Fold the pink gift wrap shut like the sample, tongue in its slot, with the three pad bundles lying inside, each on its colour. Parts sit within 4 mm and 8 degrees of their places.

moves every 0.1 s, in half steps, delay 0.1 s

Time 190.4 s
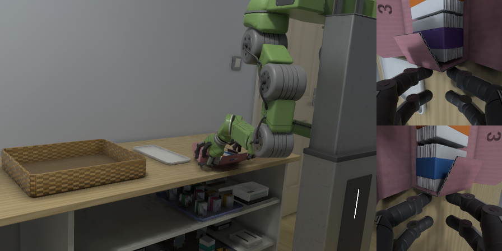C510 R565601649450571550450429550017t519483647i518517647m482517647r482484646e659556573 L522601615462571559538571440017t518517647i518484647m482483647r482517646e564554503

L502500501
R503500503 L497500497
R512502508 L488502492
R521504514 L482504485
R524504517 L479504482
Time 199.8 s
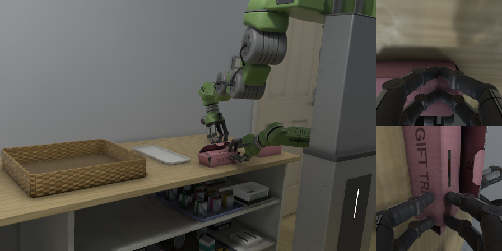C510 R558597636445544571472410534013t519486645i518516646m482515646r482486645e669559587 L543592654526591467578500562000t518506646i518494646m482494646r482507646e543519600

R505512491523498519500t500497502i500501501m500502501r500496502 L506500489
R502512494 L505500493
R501508496503500503500 Lt500498499
hold
Rr500500499
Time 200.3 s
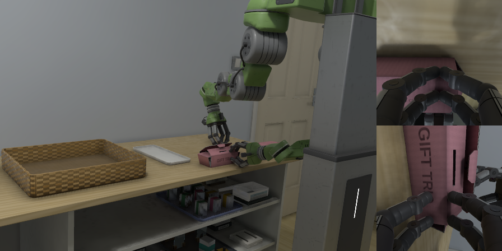C510 R558599635440527575483404521020t519484647i518519647m482519647r482483647e670560589 L544592653526591467578500562000t518507646i518494646m482494646r482507646e543520599

R501500498500500500500i500497499
Ri500496499m500497499
hold
Ri500496499m500497499r500500501
Ri500495499m500497499
hold
R499502497m500496499
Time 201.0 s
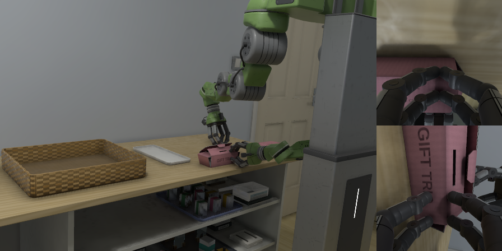C510 R558598635440527575483404521019t519484647i518518647m482518647r482483647e670560589 L544592653526591467578500562000t518507646i518494646m482494646r482507646e543520599

R499506497i500494498
R499508496499500497500 L501500496
R499512496 L503502492
R499510497497500497500i500493498m500495499 L506504489
R498508499494500494500i500491498 L507504487i500503499
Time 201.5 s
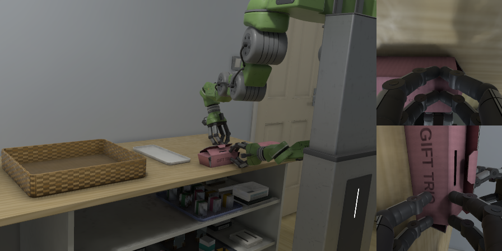C510 R558599635440528575483404522021t519484647i518520648m482520647r482483647e669560589 L545592652526591467578500562000t518507646i518494646m482494646r482507646e544520598

R497504501490500492500i500490497m500493498 L505504491
R497504503488500492500i500489497m500492498 L502504494
R496506505487500489500m500492498
R496506505487500489500i500490497m500492498
R497508503491498490500i500490497m500492498
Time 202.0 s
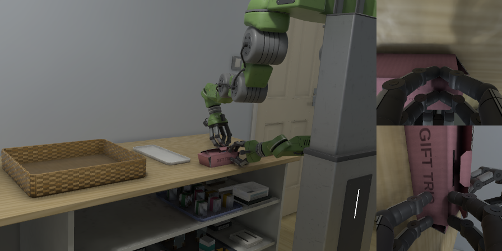C510 R558599635443538573477408530018t519484647i518518647m482518647r482483647e669560587 L546593650526591467578500562000t518507646i518494646m482494646r482507646e544521597

R497508501494498494500i500490497 L497502501
R497510501495500496500
Ri500490498m500493499
Rm500493499 L498500499
hold
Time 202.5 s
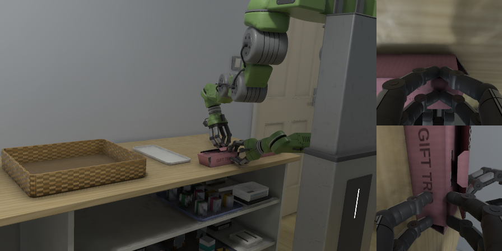C510 R558598636443541572475409532017t519484647i518516646m482516646r482483647e669559586 L546593651526591467578500562000t518507646i518494646m482494646r482507646e544521597

hold
R500512500500500500500
R501514498505500504500m500494499
R501514496509500505500
R502512494509500505500
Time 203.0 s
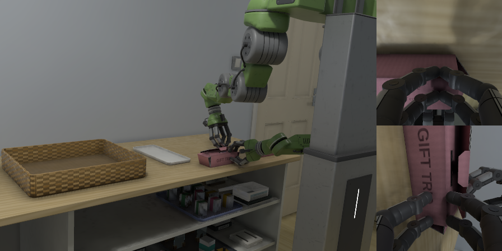C510 R558598635442535573478407528017t519484647i518517647m482517647r482483647e669560587 L546593651526591467578500562000t518507646i518494646m482494646r482507646e544521597

R504512495507500505500 L498500499
R504510495505500504500
R501510496504500501500
R501508496 Lt500497499
hold
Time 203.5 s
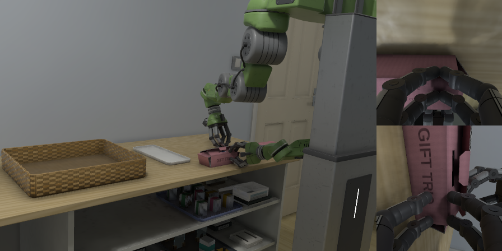C510 R558599635441529575482404523018t519484647i518518647m482517647r482483647e669560589 L545593651526591467578500562000t518507646i518494646m482494646r482507646e544521597

Ri500489496
hold
R501502498497498497500m500492497 Li500504498
R501496498
R501492498494500494500i500489495
R501492496490500492500i500491496
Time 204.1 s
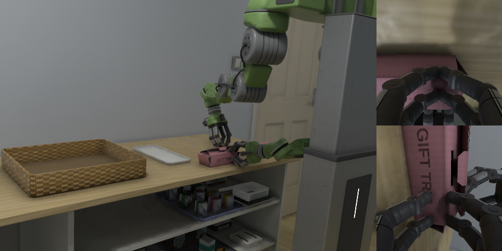C510 R558598635441531574481405524015t519484647i518515646m482514646r482483647e670560588 L545593651526591467578500562000t518506646i518494646m482494646r482507646e544521597

R501494496492500493500 Lt500498499
R501498496496500494500i500495498m500499499
R501504498497500497500i500497499
R501508498i500498500m500503501 Lm500502499
R501510496i500499501m500505502
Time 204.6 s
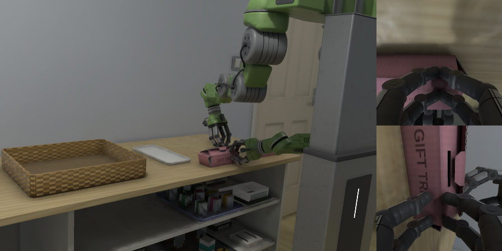C510 R558597635442537573477407529012t519484647i518512644m482511645r482483647e670559587 L545593651526591467578500562000t518507646i518494646m482494646r482507646e544521597

R501512498i500499501
Ri500498500m500503501
Ri500497499
hold
hold
R501498498497500497500
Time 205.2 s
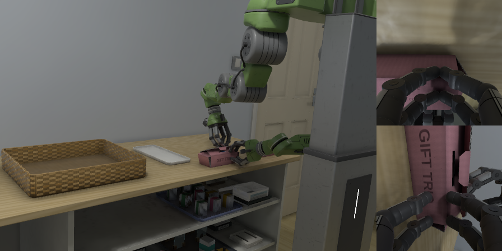C510 R558598635442537573477407529017t519484647i518517647m482517646r482483647e670559587 L545593651526591467578500562000t518507646i518494646m482494646r482507646e544521597

R500492500494500494500
R497490501490500492500
R497492503490500492500
R497496501494500494500
R497500501495500496500i500501500
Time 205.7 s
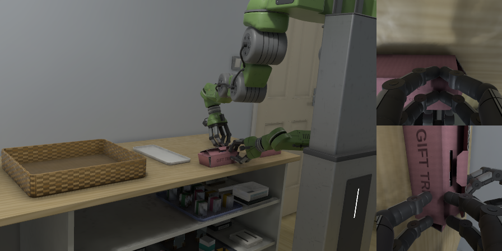C510 R558597635444545570472411535014t519484647i518513646m482517647r482483647e669559586 L545593651526591467578500562000t518507646i518494646m482494646r482507646e544521597

R498504499
R498508499 Li500503499
R498510499i500501501
R498510499i500500501 Lm500503499
R501508498504502501500i500500501
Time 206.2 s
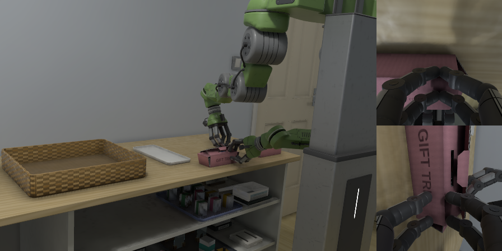C510 R557598636445547569471412537017t519484647i518517646m482517647r482483647e668559585 L545593651526591467578500562000t518507646i518493646m482494646r482507646e544521597

R501508496509502505500
R501508496511500506500
R503506497511500506500m500498500
R503506497509500505500i500496499m500497499
R504504495508500507500
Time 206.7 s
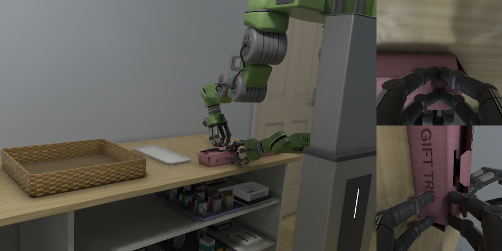C510 R558598635443538572476408530019t519484647i518519647m482519647r482483647e669560587 L545593651526591467578500562000t518507646i518493646m482494646r482507646e544521597

R502504494m500496499
Ri500495499m500496499
hold
Rm500495499
Ri500494499
hold
R501504496i500494498m500495498 L498502499
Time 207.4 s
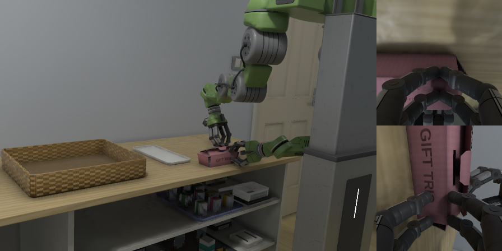C510 R558598635442534574479406527018t519484647i518518648m482518647r482483647e670560588 L545593651526591467578500562000t518507646i518493646m482494646r482507646e544521597

hold
R501504496i500494497m500495498 L498502499
R501504496i500493498
R503504497i500493498m500494499
Ri500493498 L501504498
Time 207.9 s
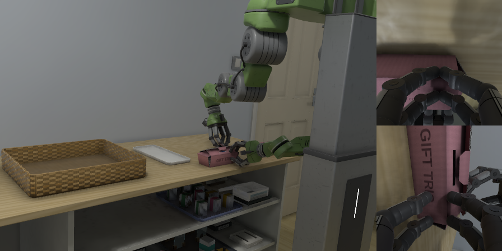C510 R558598634442534574479406527018t519484647i518517647m482517647r482483647e670560588 L545593651526591467578500562000t518507646i518493646m482494646r482507646e544521598

R501504498501500498500
Li500504498
R501506498m500495498
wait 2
Lm500502499
L501504496
Ri500493497 L501506496
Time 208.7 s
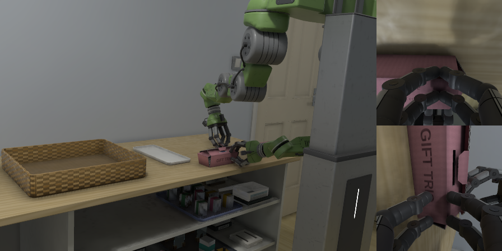C510 R559598634442534574479406527017t519484647i518517647m482517647r482483647e670560588 L545593651526591467578500562000t518507646i518494646m482494645r482507645e544521598

hold
L501506496r500498499
hold
Ri500494498
hold
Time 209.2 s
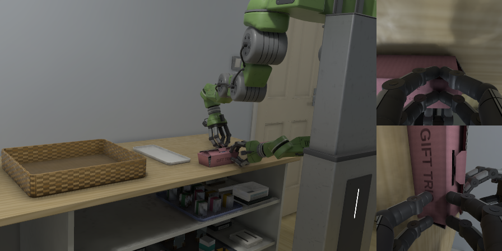C510 R559598634442534574479406527017t519484647i518516646m482516646r482483647e670560588 L545593651526591467578500562000t518507646i518494646m482494645r482507645e544521598

Rm500496499
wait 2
R498506499i500494499
R497506501
L501506496
Rm500496499
L502506494i500503499
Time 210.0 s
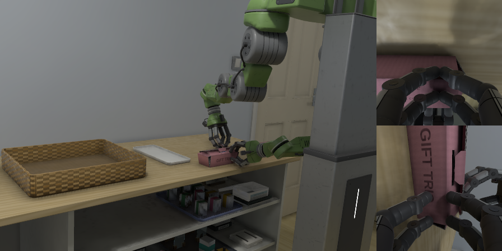C510 R558598634442534574479406527017t519484647i518516647m482516646r482483647e670560588 L545593651526591467578500562000t518507646i518494646m482494645r482507645e544521598

Rm500497499
hold
L501506496
Lm500503499r500497499
hold
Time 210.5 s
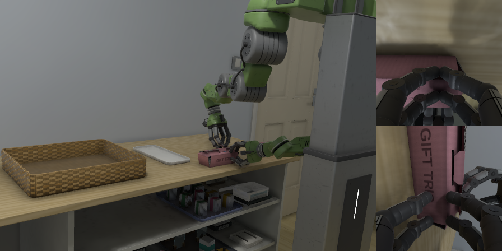C510 R558598634442534574479406527017t519484647i518517647m482516646r482483647e670560588 L545593651526591467578500562000t518507646i518493646m482494645r482507645e544521598

hold
Rm500497500
hold
L501508496
hold
Rm500497499 L502508494
L502508494
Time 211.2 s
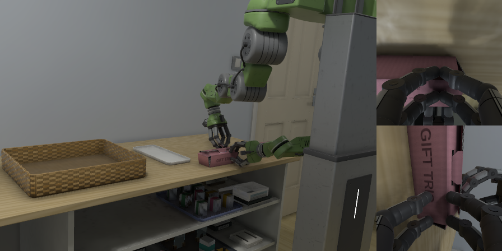C510 R558598634442534574479406527017t519484647i518516647m482516647r482483647e670560588 L545594651526591467578500562000t518507646i518493646m482494645r482507645e544521598

hold
L501508496
Ri500495498
Rm500498499
hold
